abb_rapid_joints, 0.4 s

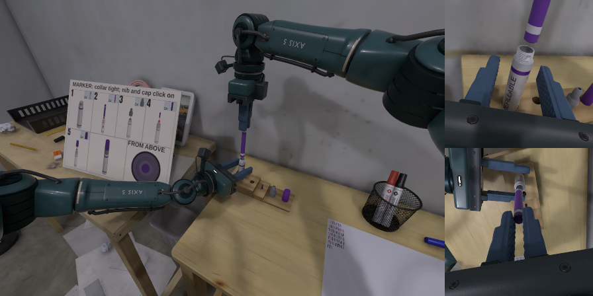R joints 112 9 -102 53 -67 97 -16, 566 -67 218, 0 0 -100, 86 -51 0, 11. L joints 77 27 -105 93 -49 -23 -51, 567 -70 73, 61 -78 -10, -79 -62 0, 44. Torso joints 243. Base. Camera 118 -1 441, 83 -1 -55, -2 -100 0
T_ROB_R: MoveAbsJ [112.3,9.0,-101.7,53.3,-67.4,96.9,-15.9], vmax, fine, tool0;
T_ROB_R: g_MoveTo 10.6;
T_ROB_L: MoveAbsJ [77.2,26.7,-105.0,93.2,-48.6,-22.7,-50.5], vmax, fine, tool0;
T_ROB_L: g_MoveTo 43.5;
Set_torso [243.4];
Set_base [0.0,0.0,0.0];

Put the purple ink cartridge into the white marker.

T_ROB_R: MoveAbsJ [112.3,9.2,-101.7,53.5,-67.4,96.8,-15.8], vmax, fine, tool0;
T_ROB_R: g_MoveTo 7.4;
T_ROB_L: MoveAbsJ [77.3,26.8,-105.0,93.3,-48.6,-22.6,-50.5], vmax, fine, tool0;
T_ROB_L: g_MoveTo 3.6;
